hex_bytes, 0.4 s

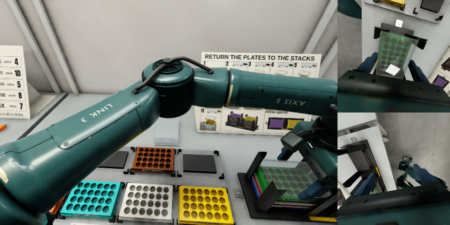R 431 277 27, -1 100 0, -5 0 -100, 104. L 291 342 197, -2 100 2, 6 -2 100, 85. Base. Head 21 39. Camera 443, 0 62 78, 100 0 0

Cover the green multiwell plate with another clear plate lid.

8008008008008008000EC7FB7FC9088008008004F8800800800800800
